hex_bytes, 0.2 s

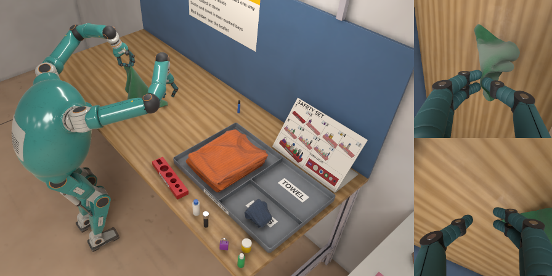R -224 1286 1756, 5 100 7, -98 4 18, 32, tips 0 -25 146, 12 24 147, -12 24 147. L -457 1207 1941, 30 94 16, -71 33 -63, 0, tips 0 7 142, 12 -10 146, -12 -11 146. Base. Camera 1488, -1 68 74, 100 1 0

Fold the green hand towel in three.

7A387688E7DE84087EBBF80080080080080080080080080078583183B7E67F87E4FFF800800800800800800800800800800800800
